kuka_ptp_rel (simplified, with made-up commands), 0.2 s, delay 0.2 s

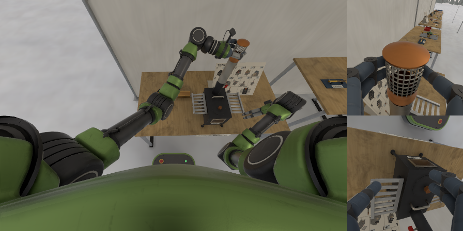R joints 46 8 118 0 -103 -149, 395 -482 304, 10 38 -92, -31 89 34, 76, tips 0 -47 145, 12 46 147, -12 46 147. L joints -31 48 69 74 -85 38, 634 -333 573, 36 -90 -25, -93 -37 -1, 46, tips 0 31 144, 12 -31 146, -12 -33 146. Torso joints 637. Base. Head 0 66. Camera 94 -3 969, 41 0 -91, 0 -100 0

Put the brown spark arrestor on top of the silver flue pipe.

R: GRIP(76.5)
L: PTP_REL {A1 0.01, A2 -0.16, A3 -0.07, A4 0.03, A5 0.06, A6 -0.23}
L: GRIP(30.8)
